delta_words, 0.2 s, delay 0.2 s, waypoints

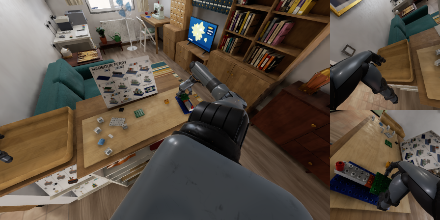R 147 596 623, 4 100 0, -99 4 -16, 33, tips 17 14 109, 27 81 110, 6 45 66, -13 42 59. L -519 344 125, 0 100 0, 85 0 -53, 96, tips 17 13 122, 29 -106 123, 6 -107 125, -18 -107 121. Base. Head -58 51. Camera 656, 0 78 63, 100 0 0

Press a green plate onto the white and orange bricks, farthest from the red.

R down 2 tipaway 1 open 5t500496503i500504504m500500499r500500499 L near 1 B500500500
